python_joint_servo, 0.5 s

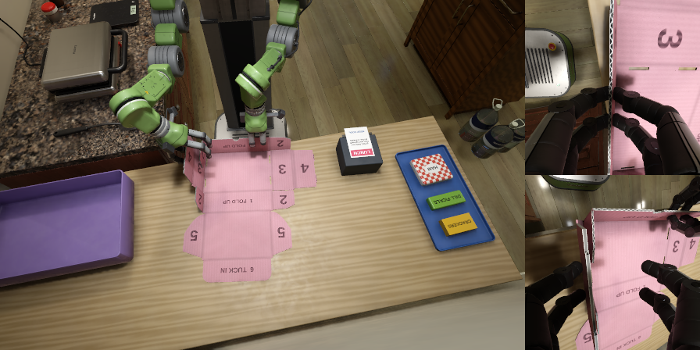R joints 3 0 66 54 133 164 26, 529 -115 124, 0 41 -91, 0 91 41, 66, tips 19 -41 147, 18 41 146, -18 41 146, -18 -42 147. L joints -20 -27 76 67 122 142 -37, 451 73 55, 11 0 -99, 99 0 11, 0, tips 19 5 145, 18 -7 146, -18 -7 145, -18 5 146. Torso joints 711. Base. Camera 987 109 897, -43 -3 -90, 3 100 -4
right.servo_j([0.045, -0.003, 1.150, 0.944, 2.326, 2.868, 0.460])
right.gripper.move(0.066)
right.move_thumb(0.019, -0.041, 0.147)
right.move_index(0.018, 0.041, 0.146)
right.move_middle(-0.018, 0.041, 0.146)
right.move_ring(-0.018, -0.042, 0.147)
left.servo_j([-0.345, -0.468, 1.322, 1.172, 2.136, 2.480, -0.643])
left.gripper.move(0.000)
left.move_thumb(0.019, 0.005, 0.145)
left.move_index(0.018, -0.007, 0.146)
left.move_middle(-0.018, -0.007, 0.145)
left.move_ring(-0.018, 0.005, 0.146)
torso.move(0.711)
base.move(0.000, 0.000, 0.000)

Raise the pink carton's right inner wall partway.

right.servo_j([-0.061, -0.032, 1.111, 1.080, 2.316, 2.858, 0.575])
right.gripper.move(0.065)
right.move_thumb(0.018, -0.040, 0.147)
right.move_ring(-0.018, -0.041, 0.147)
left.servo_j([-0.344, -0.461, 1.302, 1.169, 2.147, 2.469, -0.634])
left.gripper.move(0.001)
left.move_thumb(0.019, -0.024, 0.124)
left.move_index(0.018, 0.038, 0.109)
left.move_middle(-0.018, 0.034, 0.112)
left.move_ring(-0.018, -0.039, 0.109)
